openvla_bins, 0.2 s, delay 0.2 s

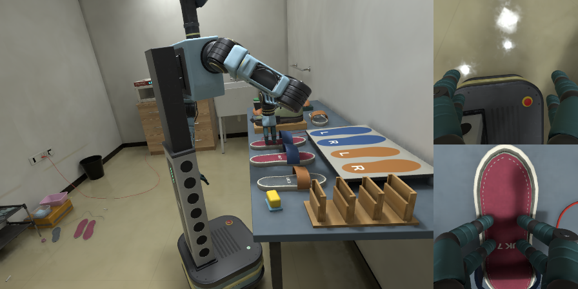R 268 -23 1169, 13 92 37, 11 -38 92, 29, tips 19 -23 130, 19 22 130, -19 22 130, -19 -22 130. L -126 269 1514, 18 77 61, 90 -37 21, 112, tips 19 66 131, 19 -66 131, -19 -66 131, -19 66 131. Base. Camera 1281, -14 -92 -37

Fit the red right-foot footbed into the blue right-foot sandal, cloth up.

128 128 128 128 128 128 90 128 127 128 128 129 129 128 129 128 128 127 128 128 128 128 128 128 128 255 128 128 128 128 128 128 128 128 128 128 128 128 128 128 128
